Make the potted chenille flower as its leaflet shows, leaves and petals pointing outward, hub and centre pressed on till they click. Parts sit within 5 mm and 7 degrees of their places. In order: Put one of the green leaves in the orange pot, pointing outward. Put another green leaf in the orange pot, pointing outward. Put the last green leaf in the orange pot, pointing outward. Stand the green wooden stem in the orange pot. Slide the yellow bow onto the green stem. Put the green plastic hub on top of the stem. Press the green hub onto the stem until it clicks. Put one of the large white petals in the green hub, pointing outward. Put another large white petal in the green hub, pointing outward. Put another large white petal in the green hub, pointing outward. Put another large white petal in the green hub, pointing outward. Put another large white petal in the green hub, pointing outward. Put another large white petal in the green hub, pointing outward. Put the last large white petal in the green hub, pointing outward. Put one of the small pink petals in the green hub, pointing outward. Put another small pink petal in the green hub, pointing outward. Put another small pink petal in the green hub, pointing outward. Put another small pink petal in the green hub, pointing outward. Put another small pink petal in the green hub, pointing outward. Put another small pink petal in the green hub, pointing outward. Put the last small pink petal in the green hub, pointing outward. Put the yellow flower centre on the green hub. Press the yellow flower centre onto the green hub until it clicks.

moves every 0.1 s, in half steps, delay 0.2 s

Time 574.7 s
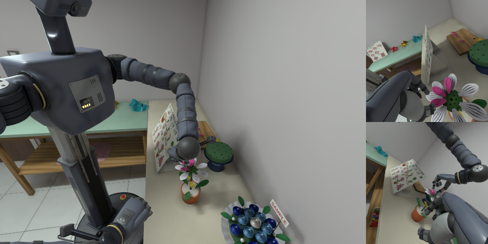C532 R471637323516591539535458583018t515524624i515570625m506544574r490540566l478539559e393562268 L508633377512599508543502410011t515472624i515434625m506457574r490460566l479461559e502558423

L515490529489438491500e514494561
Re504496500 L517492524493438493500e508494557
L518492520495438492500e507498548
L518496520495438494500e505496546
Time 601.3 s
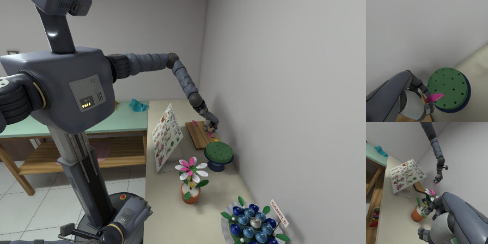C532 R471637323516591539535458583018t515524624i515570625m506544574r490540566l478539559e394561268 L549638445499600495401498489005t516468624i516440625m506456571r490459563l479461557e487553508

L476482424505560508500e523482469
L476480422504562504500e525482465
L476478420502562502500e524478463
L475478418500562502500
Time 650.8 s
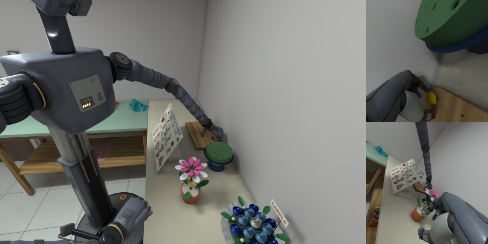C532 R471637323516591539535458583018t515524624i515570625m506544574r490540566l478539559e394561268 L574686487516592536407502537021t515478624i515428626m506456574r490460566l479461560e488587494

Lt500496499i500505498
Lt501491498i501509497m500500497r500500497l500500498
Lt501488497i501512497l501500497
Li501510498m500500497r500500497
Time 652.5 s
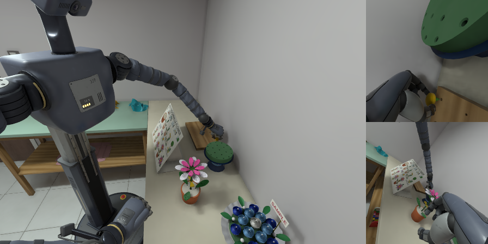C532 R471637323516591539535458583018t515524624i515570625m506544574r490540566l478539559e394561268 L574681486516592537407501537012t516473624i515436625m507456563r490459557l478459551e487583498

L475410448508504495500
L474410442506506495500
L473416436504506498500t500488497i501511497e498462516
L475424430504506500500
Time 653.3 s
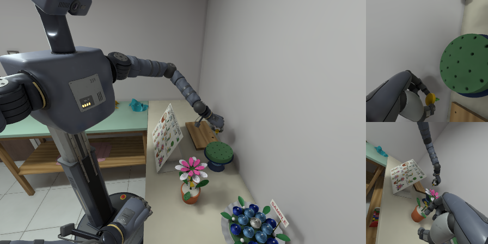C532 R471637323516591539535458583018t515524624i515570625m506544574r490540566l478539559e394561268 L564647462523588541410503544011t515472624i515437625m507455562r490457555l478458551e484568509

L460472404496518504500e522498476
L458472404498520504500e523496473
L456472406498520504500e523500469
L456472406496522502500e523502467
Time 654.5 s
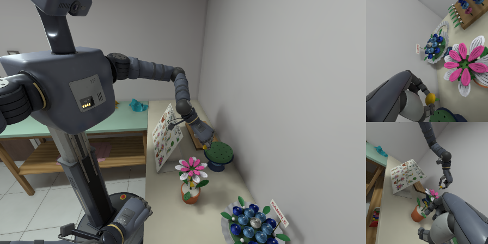C532 R471637323516591539535458583018t515524624i515570625m506544574r490540566l478539559e394561268 L536628402534591523441502581010t515472624i515437625m507455562r490457555l478458551e497569489

L450498443500558500500e511484485
L463508454504558504500
L479522470504544504500
L493536487502522502500
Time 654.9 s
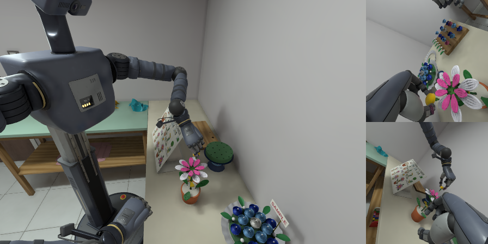C532 R471637323516591539535458583018t515524624i515570625m506544574r490540566l478539559e394561268 L522625386542591505476506597010t515471624i515437625m507455562r490457555l478458551e500567485

L498532498
L500514502
hold
hold
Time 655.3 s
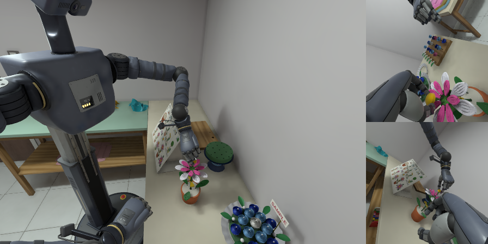C532 R471637323516591539535458583018t515524624i515570625m506544574r490540566l478539559e394561268 L518631380541591497502503600010t515471624i515437625m507455562r490457555l478458551e501567483

L500512502498500502500
L500524502496500502500
L500524502
L502516502498500500500
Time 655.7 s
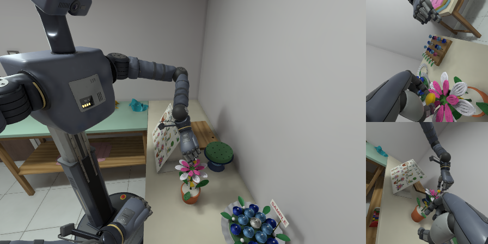C532 R471637323516591539535458583018t515524624i515570625m506544574r490540566l478539559e394561268 L518632380541591496502503600010t515471624i515437625m507455562r490457555l478458551e501568483

L500512500
L498512500
L498510500
L500510500
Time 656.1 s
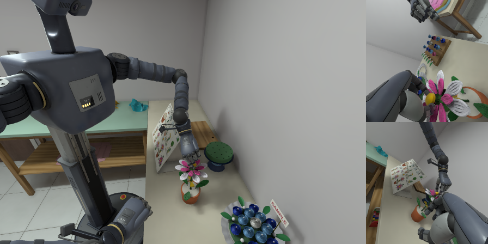C532 R471637323516591539535458583018t515524624i515570625m506544574r490540566l478539559e394561268 L519637380540592495502505600010t515471624i515437625m507455562r490457555l478458551e500571483

hold
hold
hold
Lt501495499i501505499
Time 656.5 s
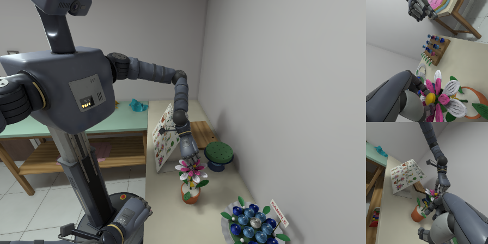C532 R471637323516591539535458583018t515524624i515570625m506544574r490540566l478539559e394561268 L518639380540592495502505600010t515471624i515437625m507455562r490457555l478458551e500572483

Lt500501500i500501500
Lt500502500i500499500
Lt500502500i500497500
Lt500503500i500496500
Lt500507500i500491500m500501503r500501502l500501501
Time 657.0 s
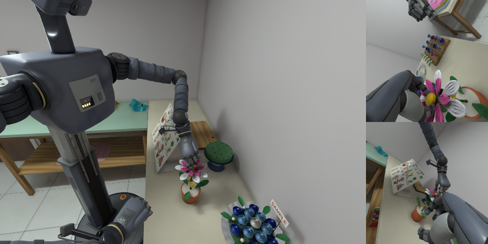C532 R471637323516591539535458583018t515524624i515570625m506544574r490540566l478539559e394561268 L518639380540592495502505600012t515473624i515436625m507455562r490457555l478458551e500572483

Li500493500m500501507r500504503l501503503
Lt500504500m500502507r500501505l500501504
Lm500501507r500501504l500501503
Lm500500505r500500507l500499504
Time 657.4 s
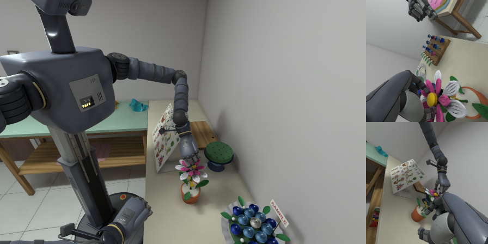C532 R471637323516591539535458583018t515524624i515570625m506544574r490540566l478539559e394561268 L518639380540592495502505600022t515479624i515428625m507456565r490458557l478460552e500572483

L498494502500500502500m500499504r500501505l501501504
L498480502499500506500r500500504l501501504
L498470502495502515500
L502468504491504527500
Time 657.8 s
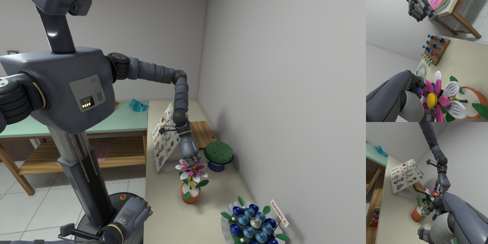C532 R471637323516591539535458583018t515524624i515570625m506544574r490540566l478539559e394561268 L518638380539592495502505600024t515480624i515426625m507457573r490460564l478460557e500571483

L509474505490504535500
L513480505488504537500e503470506
L512486503488502535500e497498508
L508490501489500529500
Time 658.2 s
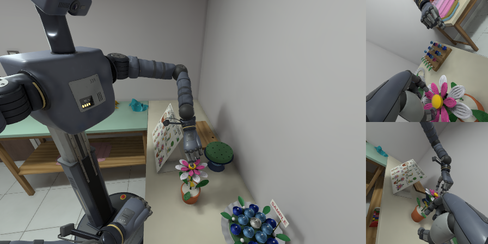C532 R471637323516591539535458583018t515524624i515570625m506544574r490540566l478539559e394561268 L518632381522597489502511599024t515480624i515426625m507456574r490460566l479461559e501563485

L504494502494500521500
L502496502497502510500
hold
hold
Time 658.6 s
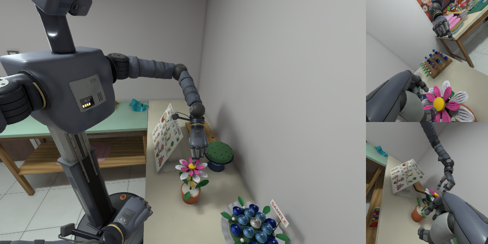C532 R472637323516591539535458583018t515524624i515570625m506544574r490540566l478539559e394561268 L520630381503598482500518598024t515480624i515426625m507456574r490460566l479461559e500564486

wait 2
Li500499500
Lt515493501i500489500m499501504r500501501
Lt540475493i502465495m498491530r500502515l500501504
Lt551454478i505449486m497449551r497477547l497492529
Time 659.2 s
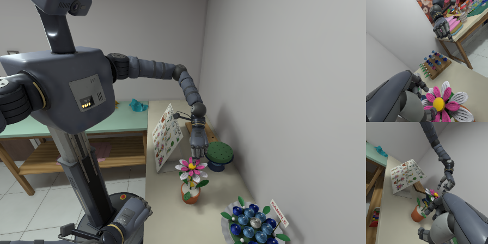C532 R471637323516591539535458583018t515524624i515570625m506544574r490540566l478539559e394561268 L520630381500598481501519598024t515480624i515426625m507456574r490460566l479461559e500565486

Lt537439462i509449476m498404532r492425548l487458544
Lt503437454i509467478m500406501r493396513l478424525
Lt485457469i507482484l481430501
Lt489482486i503496497r500472486l492464489
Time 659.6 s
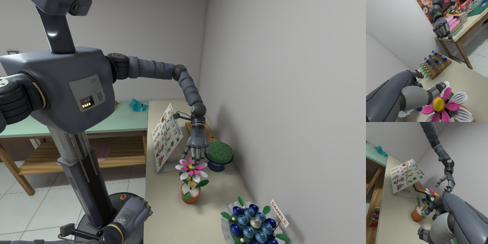C532 R471637323516591539535458583018t515524624i515570625m506544574r490540566l478539559e394561268 L520630381500598481501519598031t569438605i520375613m503409627r487438614l476453590e500565486

Lt496499500i498509509m500499499r500497498l499490493
Lt499514509i491540526m499537517r501520513l500504502
Lt490528513i491572526m500585504r504570510l507537511
Lt478540509i495577514m502593469r507594476l517570492
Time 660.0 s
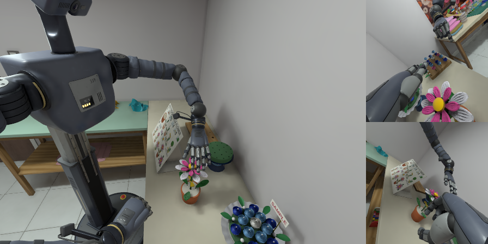C532 R471637323516591539535458583018t515524624i515570625m506544574r490540566l478539559e394561268 L520630381500598481501519598026t559398575i526362602m504354608r483363604l458386593e500565486

Lt467545496m503562450r506572451l518566467
Lt475530494i500522497m502521462r503528453l508537458
Lt487516496i500508498l505508473
Lt494505497i500503499m500501496l503500491
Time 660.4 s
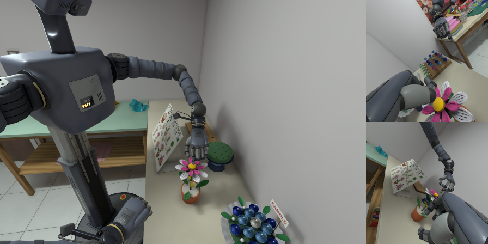C532 R471637323516591539535458583018t515524624i515570625m506544574r490540566l478539559e394561268 L520630381500598481501519598000t537437587i517442627m506453589r489456588l472453588e500565486

L500502500t498502499i500503499r500500498l501500497
L500512504t497502499i501504499
L501522510t498501499
L501526510i500501500
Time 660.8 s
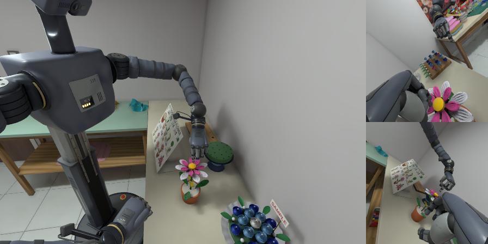C532 R471637323516591539535458583018t515524624i515570625m506544574r490540566l478539559e394561268 L520630381500598481501519598000t523454581i517449625m506457575r490460567l477462561e500565486

L501520506500498500500
L500512502
hold
hold
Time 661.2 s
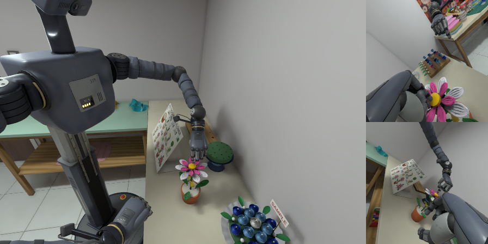C532 R471637323516591539535458583018t515524624i515570625m506544574r490540566l478539559e394561268 L520635383500598481500519598000t521456580i517453624m506457574r490460566l478462560e499567487

hold
L500500500
L500506500
L500512500
L498512500
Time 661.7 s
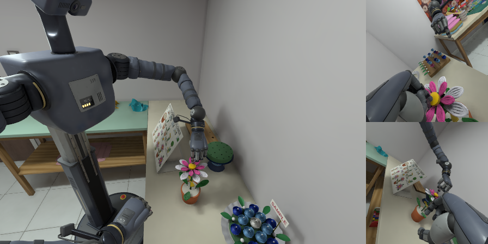C532 R471637323516591539535458583018t515524624i515570625m506544574r490540566l478539559e394561268 L520635383500598481500519598000t521456580i517453624m506457574r490460566l478462560e499568487

L498516502
Li500498501
L500516502
L500518502
